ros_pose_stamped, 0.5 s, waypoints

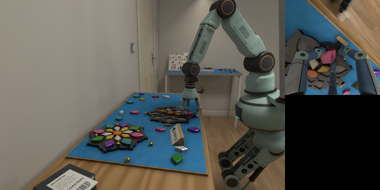R 349 169 37, 0 0 -100, -17 99 0, 42, tips 0 -30 147, 23 13 146, -25 16 146. Base. Camera 359 1228 433, 24 -94 -26, -97 -24 -3
pose: {position: {x: 0.3494, y: 0.1688, z: 0.0368}, orientation: {x: 0.085, y: -0.996, z: 0.001, w: 0.002}}
gripper: {position: 0.0415}
thumb: {thumb_x: 0.0000, thumb_y: -0.0298, thumb_z: 0.1469}
index: {index_x: 0.0229, index_y: 0.0131, index_z: 0.1456}
middle: {middle_x: -0.0253, middle_y: 0.0163, middle_z: 0.1465}
base: {forward: 0.0000, left: 0.0000, turn_left: 0.000}

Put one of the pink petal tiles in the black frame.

pose: {position: {x: 0.3487, y: 0.1661, z: 0.0485}, orientation: {x: 0.085, y: -0.996, z: 0.001, w: 0.003}}
gripper: {position: 0.0497}
thumb: {thumb_x: 0.0000, thumb_y: -0.0339, thumb_z: 0.1470}
index: {index_x: 0.0269, index_y: 0.0151, index_z: 0.1456}
middle: {middle_x: -0.0293, middle_y: 0.0183, middle_z: 0.1466}
base: {forward: 0.0001, left: 0.0000, turn_left: 0.000}
